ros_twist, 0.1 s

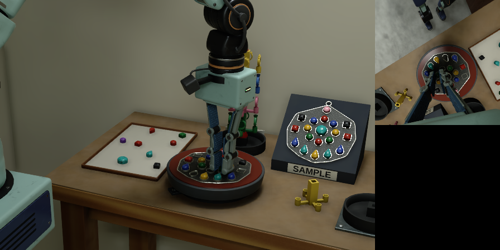R 466 -244 66, -1 0 -100, 31 95 0, 15. Base. Camera -563 -524 575, 88 30 -38, 33 -94 2

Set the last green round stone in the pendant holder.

twist: {linear: {x: 0.000, y: 0.000, z: 0.000}, angular: {x: 0.00, y: 0.00, z: 0.00}}
gripper: {position: 0.028}
cmd_vel: {linear: {x: 0.000, y: 0.000}, angular: {z: 0.00}}
